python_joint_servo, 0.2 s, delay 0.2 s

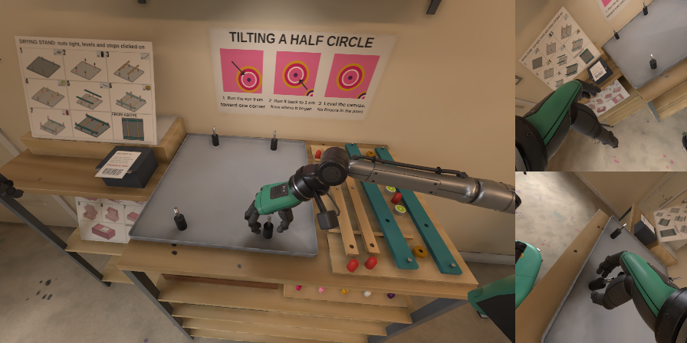R joints 58 68 -70 123 83 -50 -22, 386 -132 44, 0 -1 -100, 34 94 -1, 38, tips 15 21 124, 24 73 125, 7 73 125, -10 40 66, -21 39 59. L joints 57 105 -44 130 98 -54 9, 398 323 218, 0 -1 -100, -93 37 0, 96, tips 15 12 123, 21 -106 124, 4 -106 125, -13 -107 122, -28 -104 102. Torso joints 280. Base. Head -15 38. Camera 121 -22 491, 70 -21 -68, -26 -97 2
right.servo_j([1.005, 1.184, -1.214, 2.152, 1.452, -0.878, -0.375])
right.gripper.move(0.038)
right.move_thumb(0.015, 0.021, 0.124)
right.move_index(0.024, 0.073, 0.125)
right.move_middle(0.007, 0.073, 0.125)
right.move_ring(-0.010, 0.040, 0.066)
right.move_little(-0.021, 0.039, 0.059)
left.servo_j([0.994, 1.828, -0.770, 2.261, 1.707, -0.946, 0.153])
left.gripper.move(0.096)
left.move_thumb(0.015, 0.012, 0.123)
left.move_index(0.021, -0.106, 0.124)
left.move_middle(0.004, -0.106, 0.125)
left.move_ring(-0.013, -0.107, 0.122)
left.move_little(-0.028, -0.104, 0.102)
torso.move(0.280)
base.move(0.000, 0.000, 0.000)
head.move(-0.263, 0.663)

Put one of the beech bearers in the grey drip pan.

right.servo_j([1.091, 1.217, -1.124, 2.197, 1.568, -0.995, -0.352])
right.gripper.move(0.023)
right.move_thumb(0.015, 0.033, 0.122)
right.move_index(0.023, 0.068, 0.124)
right.move_middle(0.006, 0.066, 0.124)
right.move_ring(-0.010, 0.040, 0.065)
right.move_little(-0.021, 0.040, 0.059)
head.move(-0.265, 0.662)
